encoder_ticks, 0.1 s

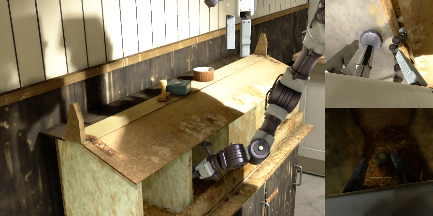R joints 14 29 -62 64 50 -44 -117, 524 -399 105, 68 -54 -50, -63 -78 0, 62. L joints 152 -12 -135 94 -21 56 -153, 440 -74 631, 0 0 -100, 0 -100 0, 104. Torso joints 880. Camera 823 1034 854, -15 -94 -31, -98 17 -4
2207,2380,1340,2780,2621,1545,717,62,3781,1912,514,3120,1806,2687,311,104,880

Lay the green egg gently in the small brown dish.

2223,2374,1372,2762,2566,1522,739,62,3782,1913,515,3121,1806,2686,312,104,880
